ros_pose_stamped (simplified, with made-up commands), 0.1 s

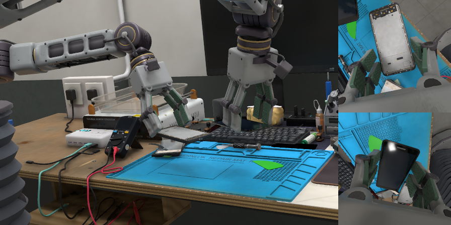R 560 -440 884, 10 24 -97, -93 37 0, 65. L 538 -239 862, -13 -51 -85, -97 26 -1, 70. Camera -244 -973 1112, 71 67 -21, 66 -74 -11
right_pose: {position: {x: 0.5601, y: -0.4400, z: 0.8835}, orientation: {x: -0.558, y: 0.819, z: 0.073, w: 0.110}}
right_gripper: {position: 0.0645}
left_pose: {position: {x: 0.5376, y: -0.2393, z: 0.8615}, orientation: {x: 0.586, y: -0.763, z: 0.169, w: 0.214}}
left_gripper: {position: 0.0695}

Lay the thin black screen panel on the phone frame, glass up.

right_pose: {position: {x: 0.5377, y: -0.4133, z: 0.8889}, orientation: {x: -0.570, y: 0.810, z: 0.076, w: 0.109}}
right_gripper: {position: 0.0549}
left_pose: {position: {x: 0.5376, y: -0.2393, z: 0.8616}, orientation: {x: 0.586, y: -0.763, z: 0.170, w: 0.214}}
left_gripper: {position: 0.0596}
